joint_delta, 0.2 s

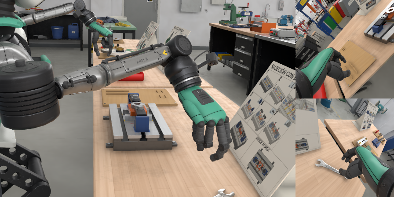R joints 133 93 -115 114 57 -98 94, 441 -506 129, 6 6 -100, 24 -97 -4, 30, tips 15 24 125, 24 69 125, 6 69 126, -10 40 66, -21 39 59. L joints 100 92 -73 106 105 -70 -16, 475 398 194, 1 0 -100, -86 51 -1, 17, tips 15 -25 124, 15 -69 125, 6 -43 74, -10 -40 66, -21 -39 60. Torso joints 202. Base. Camera 32 -1099 437, 39 88 -27, 92 -39 4

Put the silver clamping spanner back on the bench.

done
